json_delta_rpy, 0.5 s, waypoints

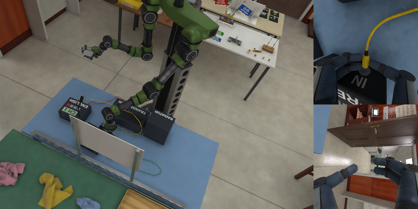R 529 -433 286, 87 -41 -26, 24 -11 96, 32, tips 0 -25 129, 12 24 131, -12 24 131. L 636 164 30, 19 -29 -94, -41 85 -34, 13, tips 0 15 129, 12 -15 131, -12 -15 131. Base. Camera 1063 1008 1631, -45 -43 -78, -81 57 16

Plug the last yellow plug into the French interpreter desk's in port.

{"right": {"position": {"x": -0.6, "y": -0.1, "z": 0.2}, "thumb": {"thumb_x": 0.0, "thumb_y": -0.3, "thumb_z": -0.1}, "index": {"index_x": 0.0, "index_y": -0.7, "index_z": -0.2}, "middle": {"middle_x": 0.0, "middle_y": -0.7, "middle_z": -0.2}}, "left": {"position": {"x": -0.7, "y": -0.2, "z": 0.0}, "grip": 0.17, "thumb": {"thumb_x": 0.0, "thumb_y": 5.0, "thumb_z": 0.0}, "index": {"index_x": 0.0, "index_y": -3.6, "index_z": 0.0}, "middle": {"middle_x": 0.0, "middle_y": -3.3, "middle_z": 0.0}}, "base": {"forward": -0.1, "left": 0.0, "turn_left": 0.0}}
